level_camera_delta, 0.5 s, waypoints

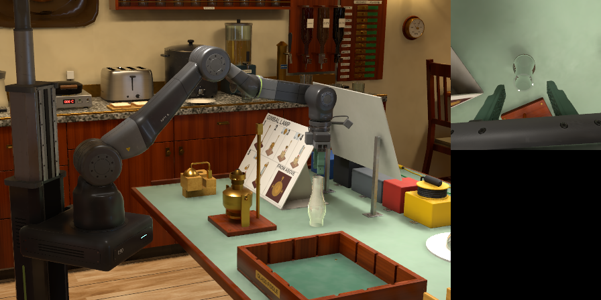R 298 522 2030, 0 100 0, 3 0 -100, 62. Base. Camera 1514, 0 22 97, 100 -1 0

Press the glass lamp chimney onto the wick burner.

R500566504
